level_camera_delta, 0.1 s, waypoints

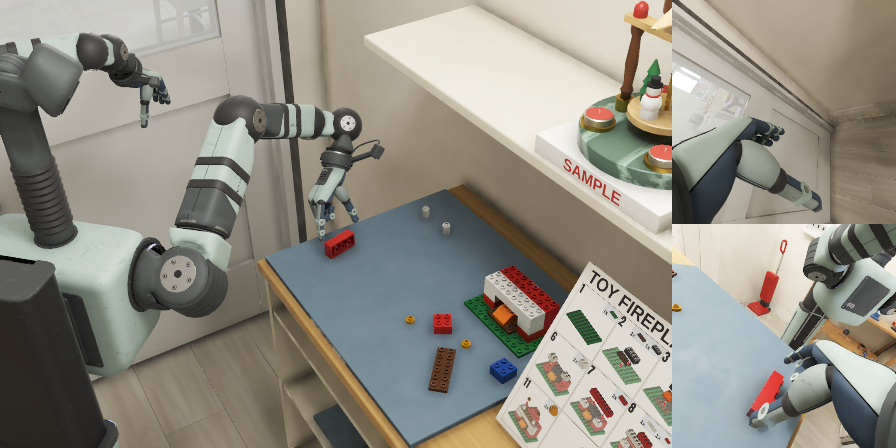R -47 992 1293, 25 92 -29, -75 0 -66, 52, tips 12 -4 105, 12 83 105, 5 37 62, -8 34 56. L -418 830 1499, 0 100 0, -28 0 -96, 81, tips 13 10 103, 18 -89 104, 3 -89 105, -11 -90 102. Base. Camera 1063, -3 61 80, 100 5 0

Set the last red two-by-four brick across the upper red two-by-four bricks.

R497499503489499490499t500500500i500500500m500500499r501500499 L500500500500500500500 B500500500
